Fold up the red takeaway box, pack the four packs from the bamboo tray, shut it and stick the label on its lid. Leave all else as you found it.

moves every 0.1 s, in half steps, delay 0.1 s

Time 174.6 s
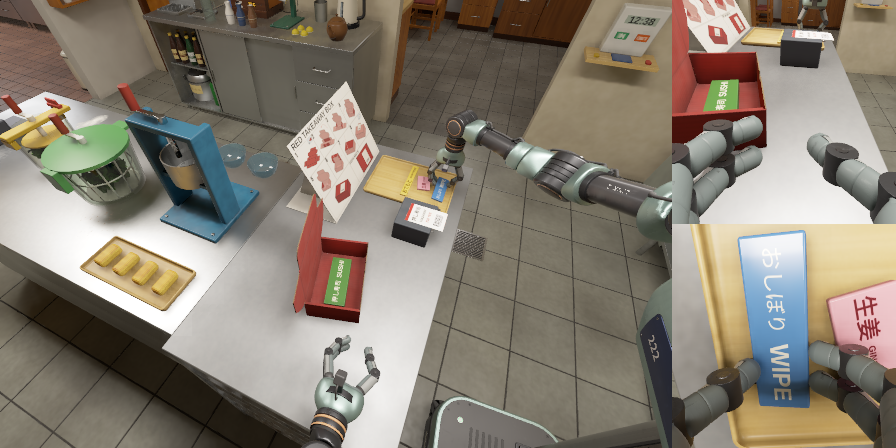C550 R591694462500600500410500543030t500476644i512524645m488524645e633630394 L506672307533531589594500465030t500525646i512477646m488478647e561662227

R502414496t500503500i500497500m500497500
R493404486t500497501i500502501m500502501
R490440483t500496501i500503501m500503501
R494478489
Rt500498501
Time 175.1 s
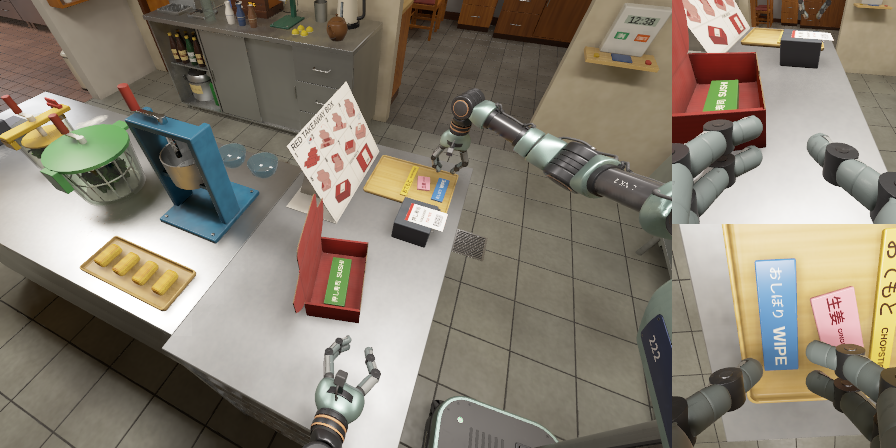C550 R589677460500600500410500543031t500476645i512523646m488523646e638625397 L506672307533531589594500465030t500525646i512477646m488478647e561662227

hold
R502498496
hold
Rt500498500i500502500m500502500
R505518498t500495500i500505500m500505500
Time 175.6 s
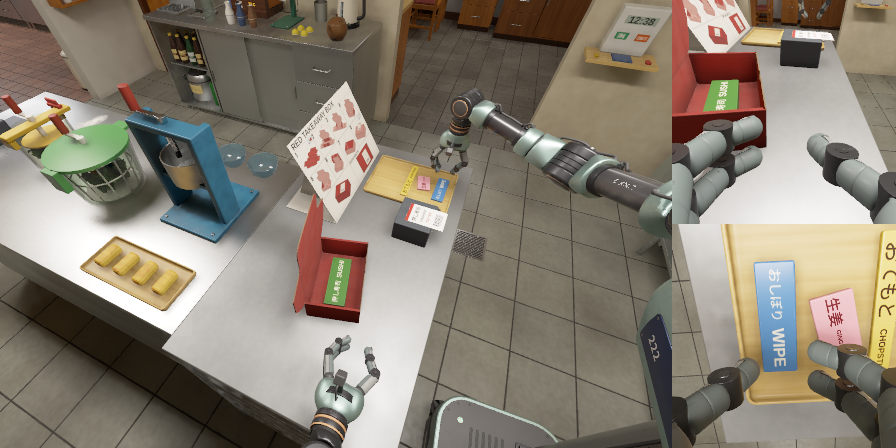C550 R589678460500600500410500543033t500475645i512524646m488524646e638625397 L506672307533531589594500465030t500525646i512477646m488478647e561662227

R511548500501500503500m500505500
R513564501503500503500
R512564498503500503500
R508552497
R503534497
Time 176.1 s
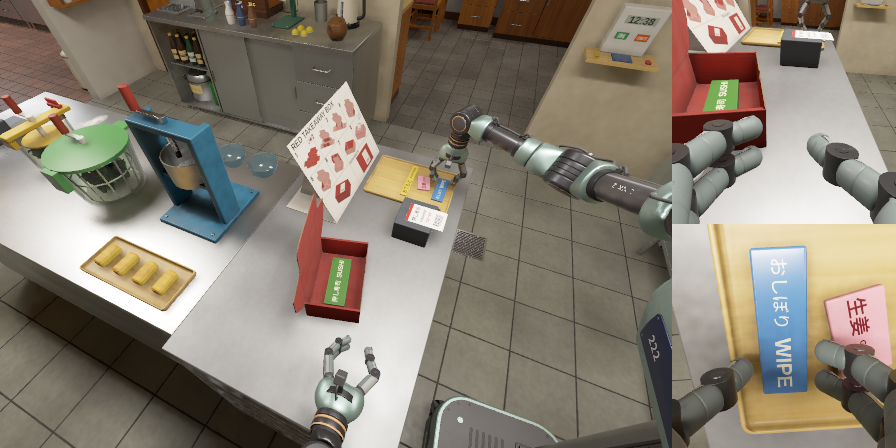C550 R591691460498600501410498543042t500470646i512529646m488529646e639629395 L506672307533531589594500465030t500525646i512477646m488478647e561662227

R502520496
R502514496
R502508496
Rt500499500
R501504498
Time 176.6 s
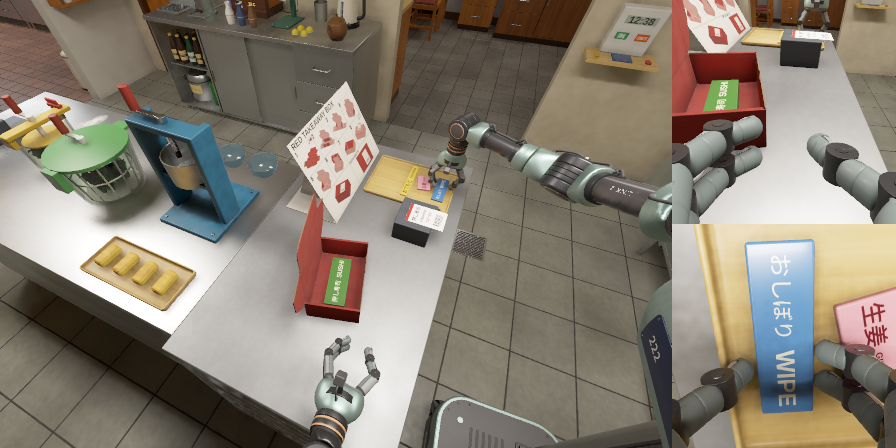C550 R591696460498600501410497542042t500470645i512529646m488529646e637631394 L506672307533531589594501465030t500525646i512477646m488478647e561662227

hold
Rt500500501i500499500m500499500
Rt500504500i500496500m500495500
hold
R501502498500500500500t500504500i500496500
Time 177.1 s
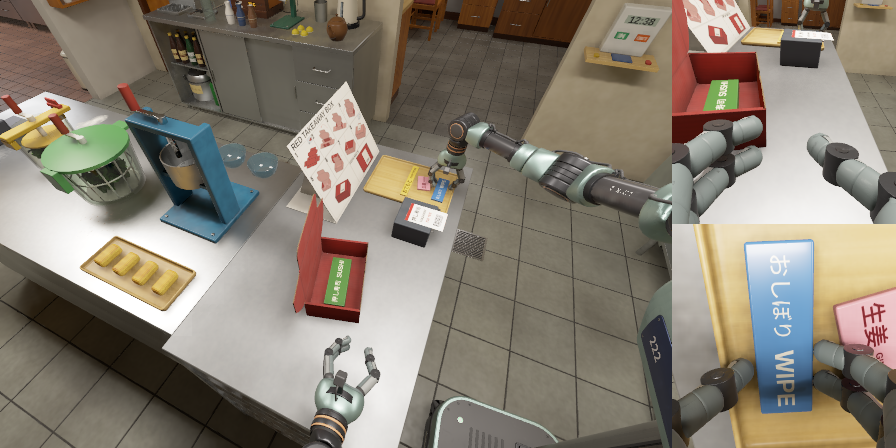C550 R591696460498600501410498543040t500471645i512527646m488527646e637631394 L506672307533531589594500465030t500525646i512477646m488478647e561662227

Rt500502500i500499500m500499500
R498502499500500500500t500506499i500497499m500497499
Ri500497499
R499502497500500500500t500508498i500496499m500496499
hold
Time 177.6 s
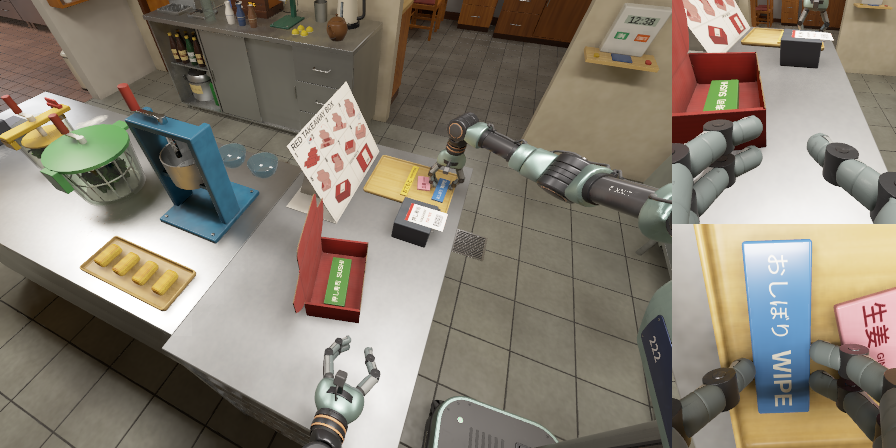C550 R591696460499600501410499543037t500472645i512525646m488525646e635631394 L506672307533531589594500465030t500525646i512477646m488478647e561662227

Rt500507499
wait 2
R501500498
R501498498
R501490498
R499480497
R501450498
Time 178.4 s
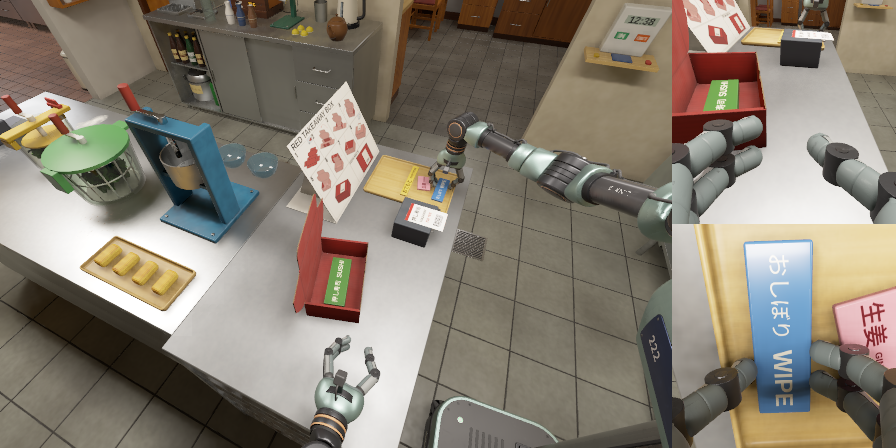C550 R591696460499600501410499543036t500473645i512525646m488525646e636631394 L506672307533531589594500465030t500525646i512477646m488478647e561662227

R502416496
R493400484t500505498i500495499m500495499
R480400470502498501500t500497501i500501501m500502501
R464434455503496503500
R473470465m500503501
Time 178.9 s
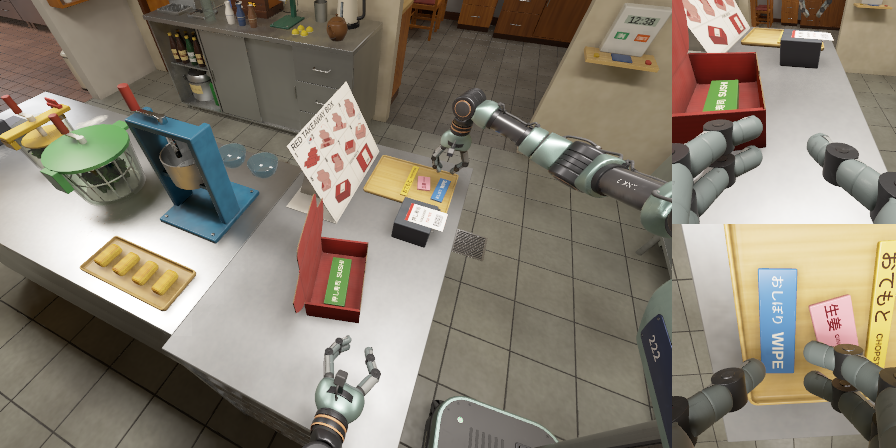C550 R588674457499600502409498542028t500478644i512522646m488522646e641625397 L506672307533531589594500465030t500525646i512477646m488478647e561662227

R490494483
hold
hold
R500500500501472498500t500492500i500508500m500508500
R498502504503446499500t500484500i500517500m500516500
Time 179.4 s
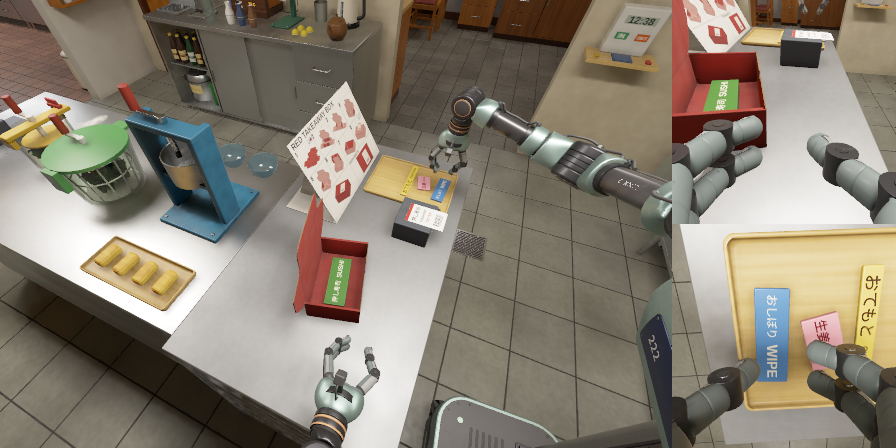C550 R585673454498600502408497539032t500475645i512524646m488524647e643625397 L506672307533531589594500465030t500525646i512477646m488478647e561662227

R497504507503434499500t500477500i500524500m500524500
R497506507503432499500m500519500
R496506505501432498500
R497506503501434498500
R497506503501432498500
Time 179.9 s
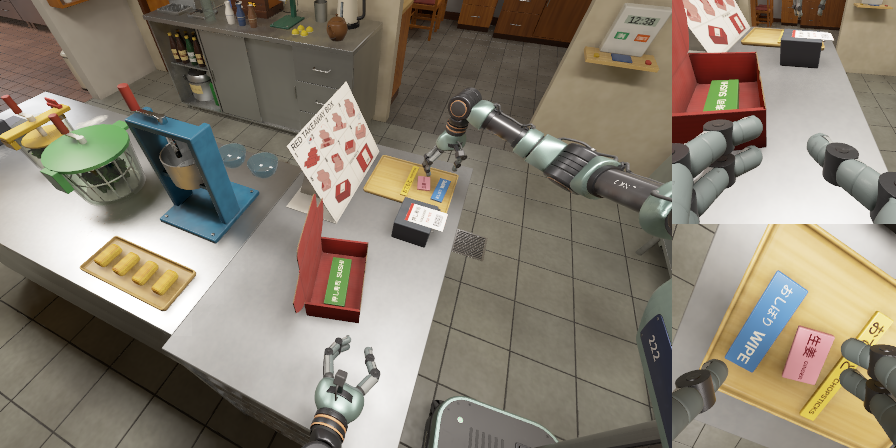C550 R583675456498600502402498480079t500452645i512547647m488547647e639626396 L506672307533531589594500465030t500525646i512477646m488478647e561662227

R497506503502432496500
R495506502501434498500
R495506502501432498500
R496506500501432498500
R494506498501432498500
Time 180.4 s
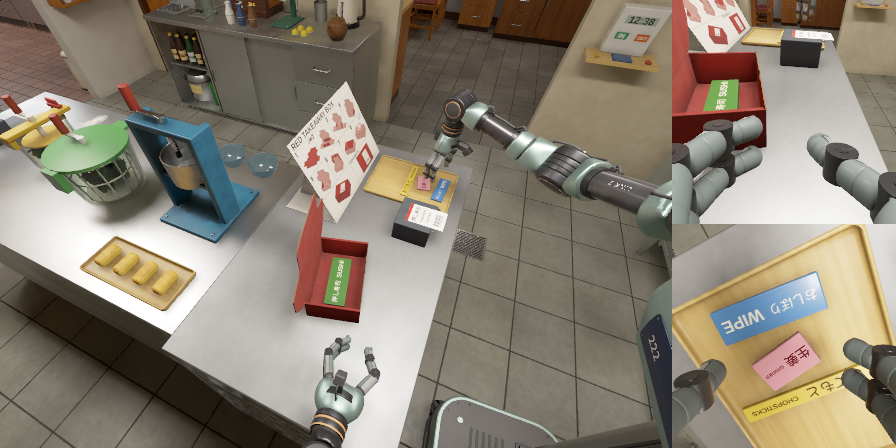C550 R582677458499600501432500427080t500451645i512548647m488548647e634627396 L506672307533531589594500465030t500525646i512477646m488478647e561662227

R494504498501432498500
R494504500501438498500
R496502498500460500500
hold
hold
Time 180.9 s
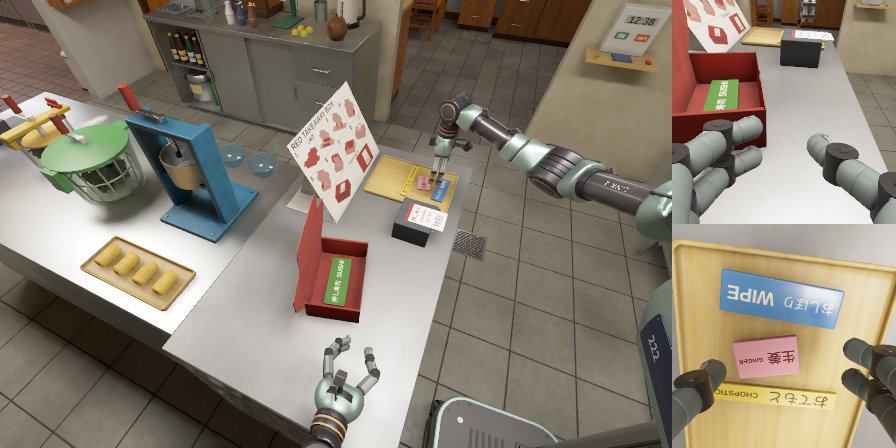C550 R580679458499600500474500404080t500451645i512548647m488548647e629628395 L506672307533531589594500465030t500525646i512477646m488478647e561662227

hold
hold
B500499501
B497491507
B493478517
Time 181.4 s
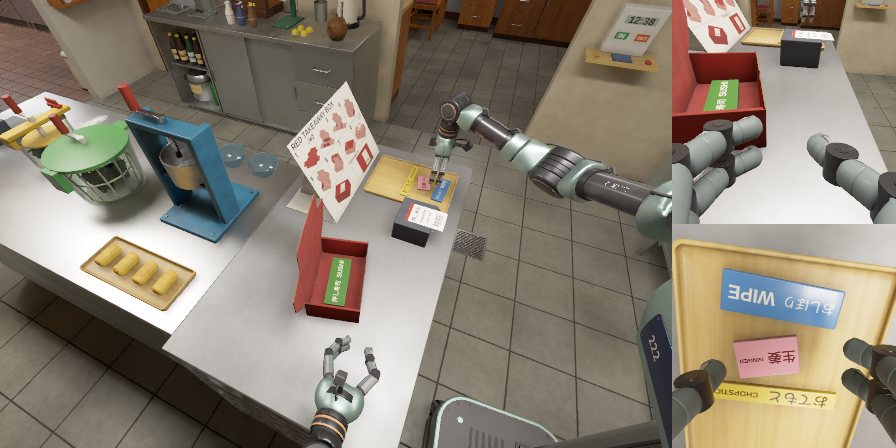C550 R580679458499600500474500403080t500451645i512548647m488548647e630628395 L506672307533531589594500465030t500525646i512477646m488478647e561662227

B490469523
B490470522
B494482513
hold
hold
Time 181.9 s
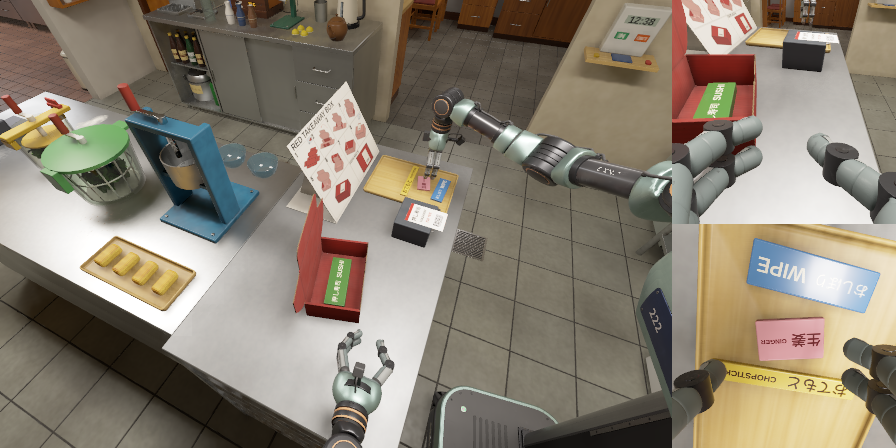C550 R577680466499600500480499402080t500451645i512548647m488548647e629628405 L513672311527532591596501471030t500525646i512477646m488478647e572662233

hold
hold
hold
hold
hold
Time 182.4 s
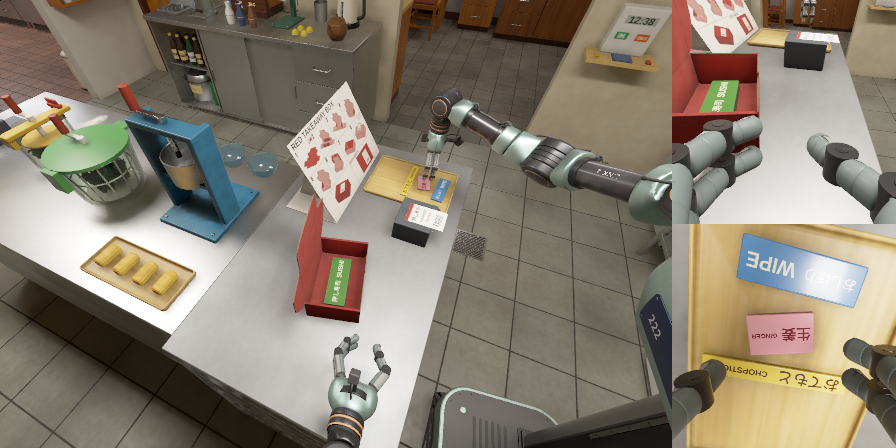C550 R575679464499600500480500402080t500451645i512548647m488548647e629628404 L511672309527531591596501471030t500525646i512477646m488478647e571662232

hold
hold
hold
R503532499
R503566499498500499500
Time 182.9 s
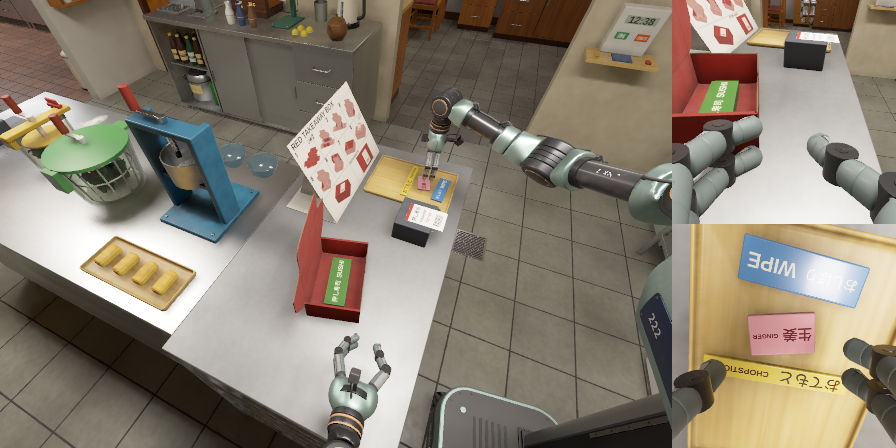C550 R575679464499600501480500402080t500451645i512548647m488548647e629628404 L511672309527531591596500471030t500525646i512477646m488478647e571662232

R502574496
R499558497
R500538496
R502522496
R503510497
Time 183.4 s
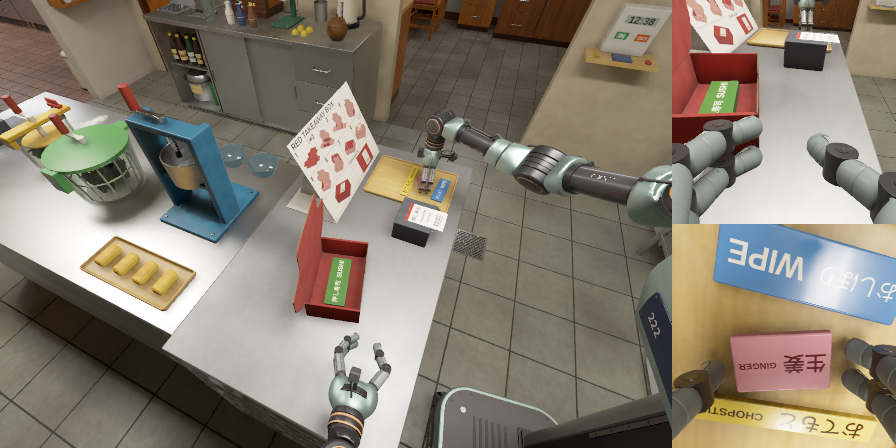C550 R575695464500600499480499402080t500451645i512548647m488548647e624631402 L511672309527531591596500471030t500525646i512477646m488478647e571662232

hold
R502500496500502500500
hold
hold
Rt500506500i500495500m500496500
Rm500495500
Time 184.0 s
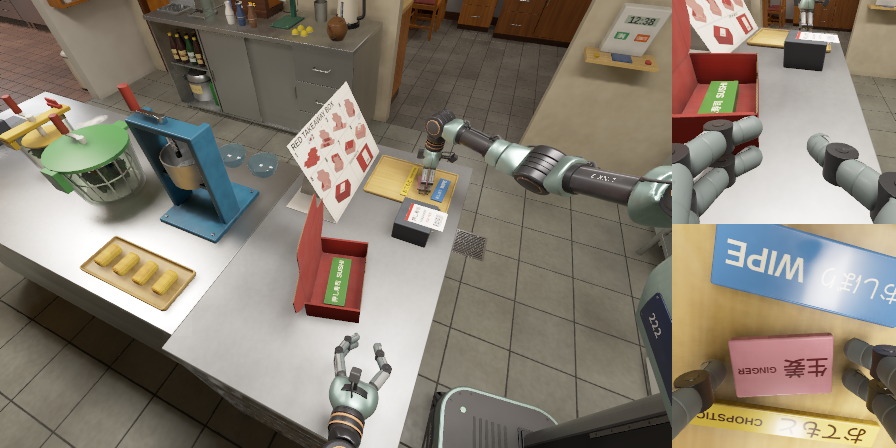C550 R575696464500600499480499402081t500451645i512548646m488548647e624631401 L511672309527531591596500471030t500525646i512477646m488478647e571662233

hold
Ri500495500m500495500
Ri500495500m500495500
Rt500504500i500495500m500495500
Rt500501500i500499500m500499500
Rt500505500i500496500m500496500
Rt500507500i500494500m500495500
hold
Rt500507500i500494500m500494500
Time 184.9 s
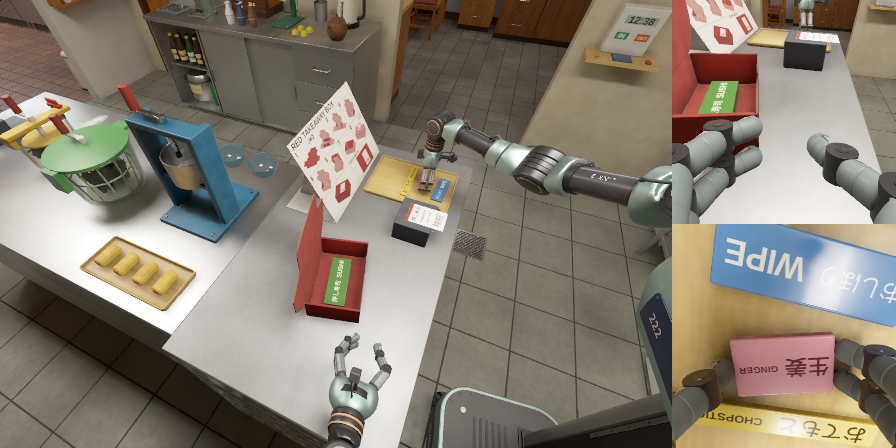C550 R575696464500600499480499402067t500458646i512541646m488541646e624631401 L511672309527531591596500471030t500525646i512477646m488478647e571662233

Rt500507499i500494500
Rm500494500
Rt500507499i500494500
hold
R503498497
R503496497
R503492499
R501486498
R502478496
R502478496
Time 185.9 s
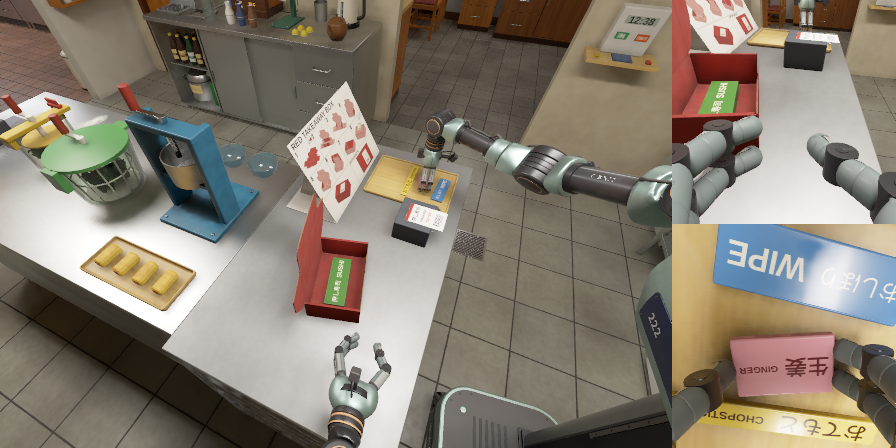C550 R575695464500600499480499402066t500458645i512541647m488541647e624631402 L511672309527531591596500471030t500525646i512477646m488478647e571662233

R503484497
hold
hold
hold
R502456496
